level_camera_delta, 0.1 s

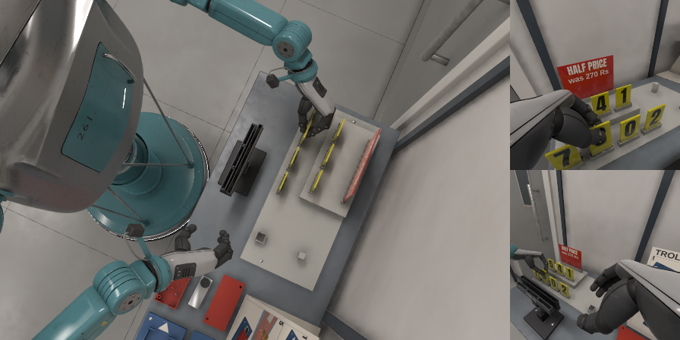R -83 1048 44, 14 81 57, 97 0 -25, 45, tips 15 17 125, 21 77 125, 4 76 125. L 135 1198 293, -23 84 -49, -91 0 42, 0, tips 15 -41 125, 22 -55 125, 4 -55 125. Base. Camera 2100, 1 99 16, 100 -1 0

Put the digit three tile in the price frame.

R500500500t500500500 L499458499500500500500t501488496i499508497m501504498 B500500500
